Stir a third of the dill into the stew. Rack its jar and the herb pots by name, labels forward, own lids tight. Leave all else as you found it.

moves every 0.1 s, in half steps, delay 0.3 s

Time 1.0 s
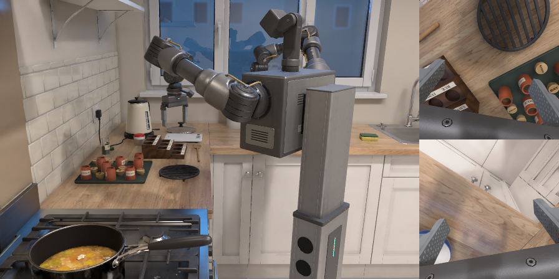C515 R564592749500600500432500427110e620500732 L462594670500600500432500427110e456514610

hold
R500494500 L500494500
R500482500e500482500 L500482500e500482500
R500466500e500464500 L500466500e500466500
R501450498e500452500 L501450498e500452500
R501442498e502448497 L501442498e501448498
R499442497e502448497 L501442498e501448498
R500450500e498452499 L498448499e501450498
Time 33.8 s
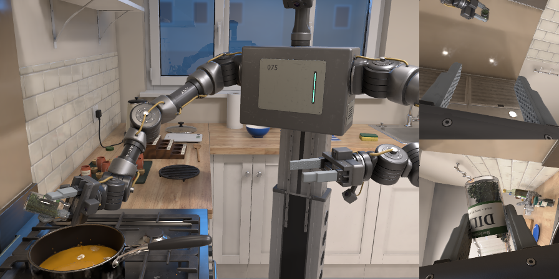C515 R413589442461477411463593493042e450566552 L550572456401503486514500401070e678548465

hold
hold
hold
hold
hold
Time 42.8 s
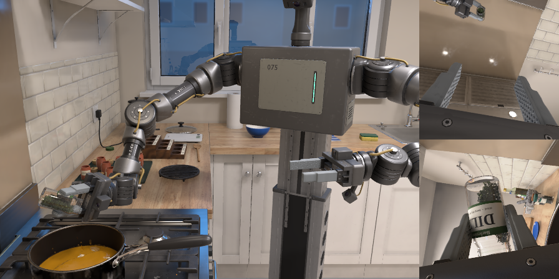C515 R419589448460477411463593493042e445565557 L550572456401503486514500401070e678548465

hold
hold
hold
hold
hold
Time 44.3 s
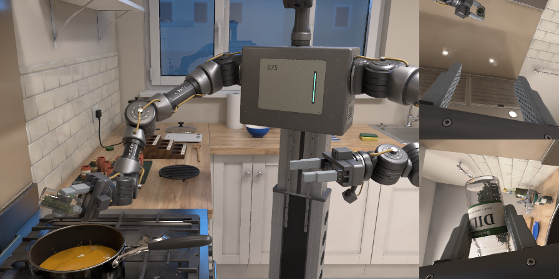C515 R419589448460477411463593493042e445565557 L550572456401503486514500401070e678548465

R500500500506500477500
R498502499510500454500
R500500500513498436500
R502502501514498427500
R505500503515498423500e456444542
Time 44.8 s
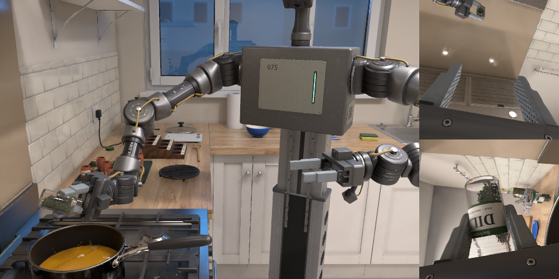C515 R418589447457486411477597496042e442561560 L550572456401503486514500401070e678548465

R515498506516498424500
R546486517516498431500
R582470530516498435500 L497500501
R612460541514498437500 L481502504
R625454545514496434500e484456520 L457504506500502500500
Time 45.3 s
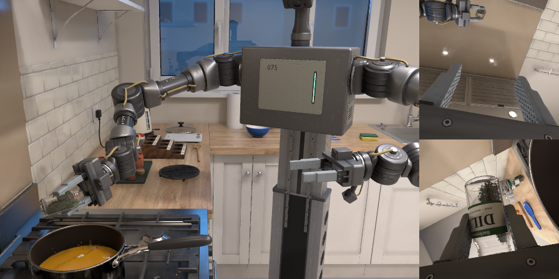C515 R420589448460519410532595506042e434552568 L550572456401503486514500401070e678548465

R629456546515496433500e488452506 L422508511500504500500
R628456547516496431500 L393510514503504499500
R631458547518496432500 L374508524503504499500
R629458546518496432500 L368504533500504500500e374528468
R629454546518496435500 L369500545498506499500e366522475
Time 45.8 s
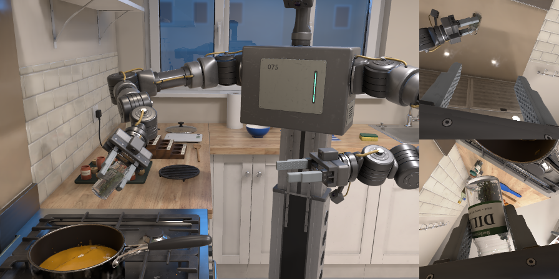C515 R448579458480546413576563516042e429542575 L539573457401503488512500401070e670551462

R622456545516496438500 L371496552e365518484
R597466536514496451500 L380492558500504500500e372518494
R571476525511498464500 L387492558500504500500e380514502
R538488512506498480500 L400494543e396508506
L412496525e411504509
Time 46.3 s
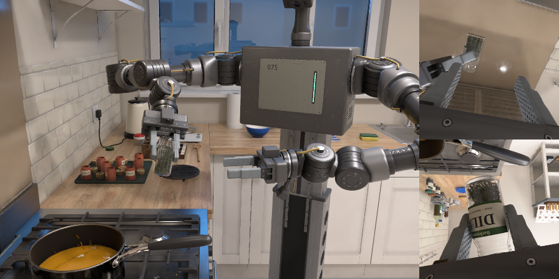C515 R478568469511559420596513523042e429533572 L508573467400504492508500400070e640557455

L429500507
L438500501
R503500499 L451502497
L461500497500502500463
L477500498
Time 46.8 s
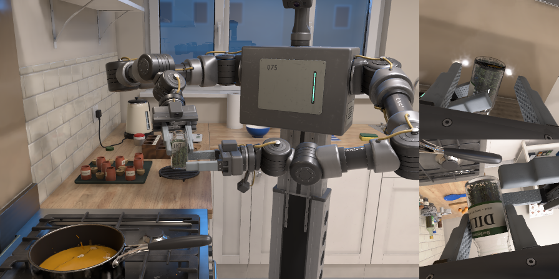C515 R484566471519560422597500524042e429531570 L485572474400504493507500400070e615559457

hold
hold
hold
hold
hold
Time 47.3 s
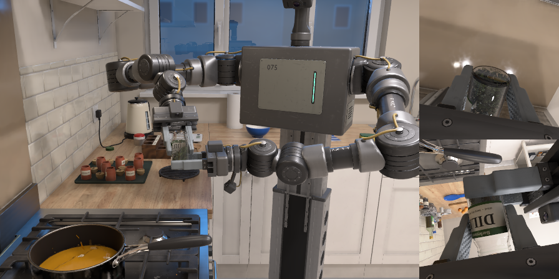C515 R484566471519560422597500524042e429531570 L478573474400504494506500400042e608560459

hold
hold
hold
hold
B500500499
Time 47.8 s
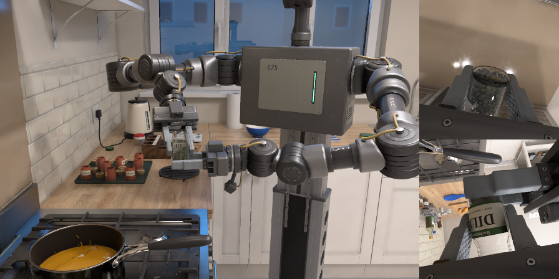C515 R484566471519560422597500524042e429531570 L479573474400504494506500400042e608560459

B500500493
B500500483
B500500472
R495498504 L497500505 B500500463
B500500455
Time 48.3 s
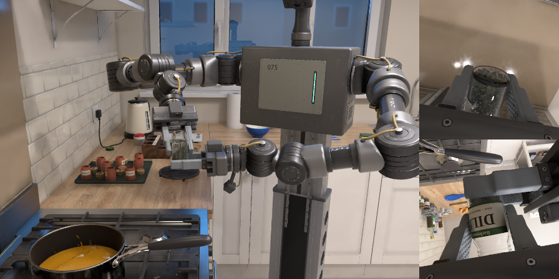C515 R483566472518560422597500523042e429531571 L477573475400503495505500400042e607560458

R497498505 B500500447
L501500503 B500500439
B500500433
B500500428
L501500503 B500500424
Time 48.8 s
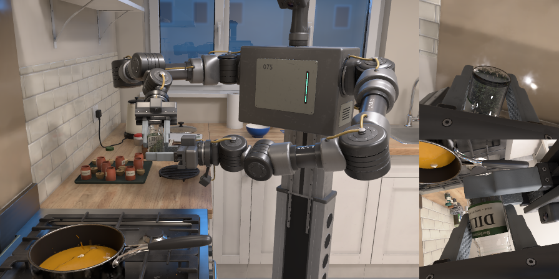C515 R465566490506560420600500507042e428531594 L460573494401504512488500401042e587560456

B500500420
R501498503 B500500418
R501498503 B500500417
L502498501 B500500418
B500500420
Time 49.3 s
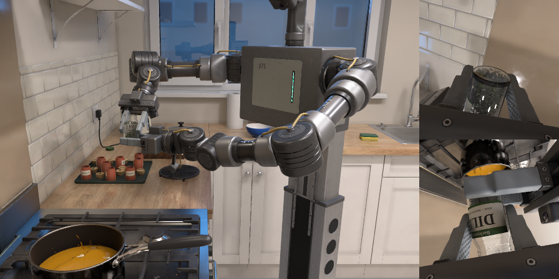C515 R441566526483560422598500480042e434531635 L437573531408504538462501408042e551560460

B500500423
B500500426
B500500431
L502500497 B500500437
B500500445
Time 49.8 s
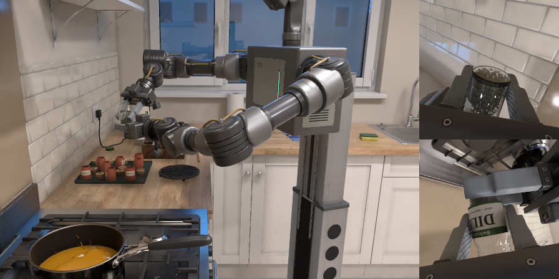C515 R428566571461560430587500451042e454531678 L426573577423504564436500423042e513560476

R501500496 B500500451
B500500459
L501498496 B500500469
B500500479
R501498496 L501498496 B500500488
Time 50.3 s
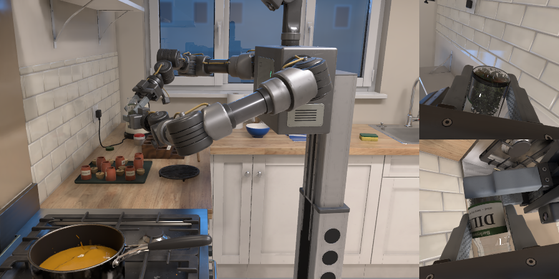C515 R428566604447560440575500434042e477531704 L426573611439504579421500439042e489560494

hold
L501500496
hold
L501500498
hold
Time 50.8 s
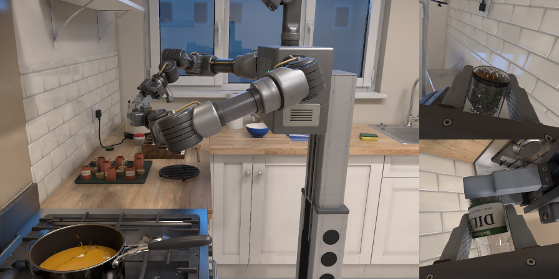C515 R429566613444560443571500430042e485531711 L428572619443504582418500443042e482560501

hold
hold
hold
hold
hold
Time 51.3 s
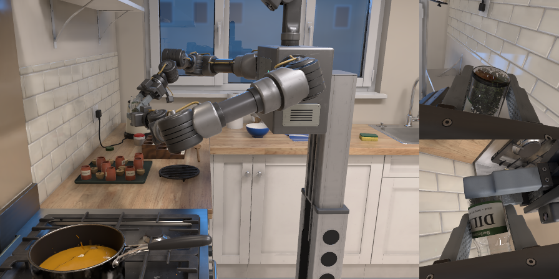C515 R429566612444560443571500430042e484531711 L428573619443504582418500443042e482560500

hold
hold
hold
hold
hold
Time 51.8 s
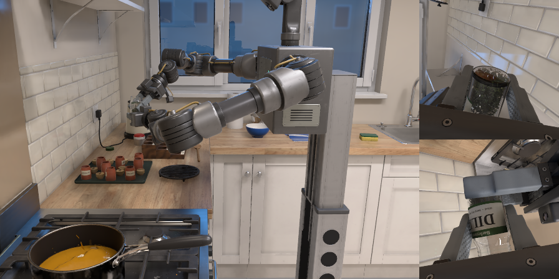C515 R429566612444560443571500430042e484531711 L428573619443504582418500443042e482560500

R500500500500500500524
hold
hold
hold
hold
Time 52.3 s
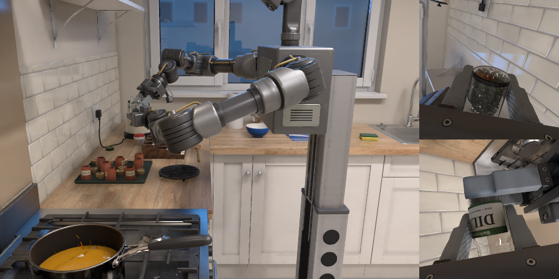C515 R428566612444560443571500430046e484531711 L428573619443504582418500443042e482560500

R510490507
R522476520
R539460539
R552448555500500500479
R551466574509498501500
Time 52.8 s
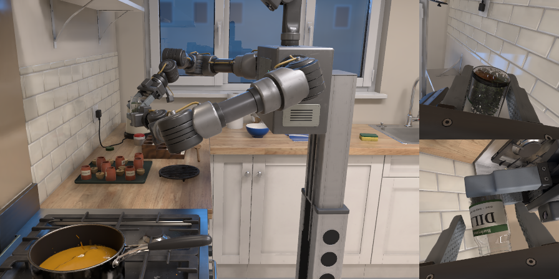C515 R429565613444560443571500430066e485531711 L428573618443504582418500443042e482560500

R538504592523494502500
R521552607537490499500 L504500488
R508584615543486498500 L509500465
R508600618547484496500e546512539 L517500437500498500500
R516600618545482495500 L526498413
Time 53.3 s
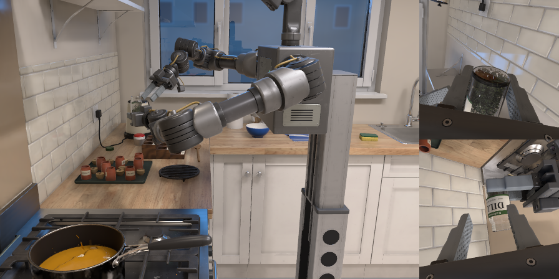C515 R440560630444564448573508432045e494525723 L428572618443504582418500443042e482560500

R526596618545480492500 L532496401500496500500e538490410
R537594615542478488500 L535494397e545486410
R544592618541478487500 L533496399500496500500e550484410
R553590620537476485500 L533500399e556488412
R561586620536474483500 L533500399500496500500e560486413
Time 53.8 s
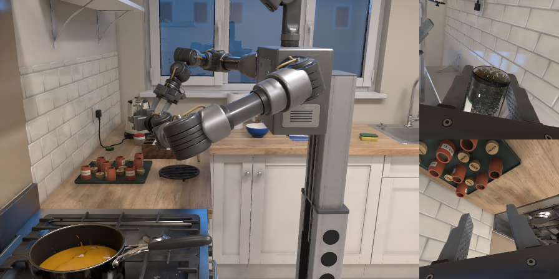C515 R443583658454583467583526450045e505528732 L433572601441504581419500441042e487560485

R570582614534472480500 L532498398e565484416
R579576611530472477500 L533498396502496501500e570482420
R587570609525472474500 L533498396
R594566607521470473500 L533498399500498500500
R600562601519470472500 L532498401500498500500
